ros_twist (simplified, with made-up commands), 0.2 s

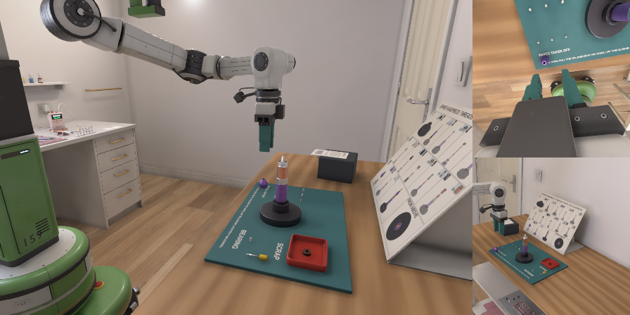R 805 151 145, 0 0 -100, 0 -100 0, 37. Base. Camera 965 -584 340, -31 90 -29, 95 32 0

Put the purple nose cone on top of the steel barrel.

twist: {linear: {x: -0.034, y: 0.061, z: -0.136}, angular: {x: 0.00, y: 0.00, z: 0.00}}
gripper: {position: 0.037}
cmd_vel: {linear: {x: 0.000, y: 0.000}, angular: {z: 0.00}}
